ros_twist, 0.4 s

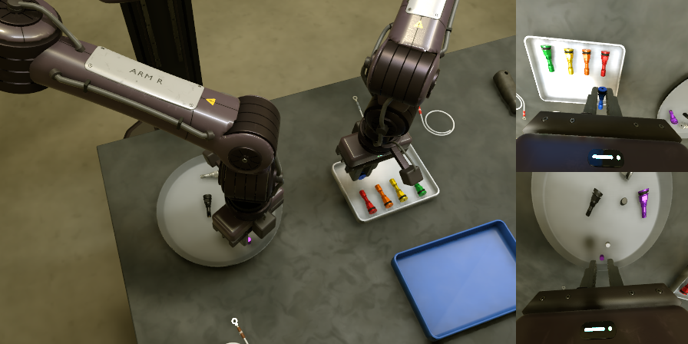R 543 24 51, 0 0 -100, -43 90 0, 20. L 494 256 50, -5 -1 -100, 4 -100 0, 15. Base. Camera 837 -70 824, -45 17 -88, 32 95 1

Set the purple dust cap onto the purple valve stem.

right_twist: {linear: {x: 0.000, y: -0.001, z: 0.000}, angular: {x: 0.00, y: 0.00, z: 0.00}}
right_gripper: {position: 0.020}
left_twist: {linear: {x: 0.001, y: 0.003, z: 0.001}, angular: {x: 0.00, y: 0.00, z: 0.00}}
left_gripper: {position: 0.000}
cmd_vel: {linear: {x: 0.000, y: 0.000}, angular: {z: 0.000}}
